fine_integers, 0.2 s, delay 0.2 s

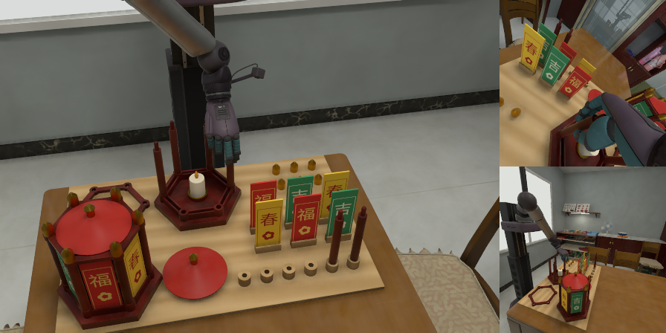R 451 30 938, 0 0 -100, 100 0 0, 13, tips 15 32 124, 24 60 126, 6 62 125, -10 42 60, -22 40 55. Base. Camera 1427 -115 1756, -74 15 -65, 19 98 0
45076,2976,93820,22251,22152,46,1311,1538,3245,12428,2389,5956,12550,616,6156,12527,-978,4163,6021,-2181,3989,5460,0,0,0

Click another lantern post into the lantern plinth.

45460,3227,103793,22245,22143,55,3450,1530,1695,12443,2394,7467,12553,617,7467,12528,-978,4163,6221,-2181,3989,5660,-2,-3,0
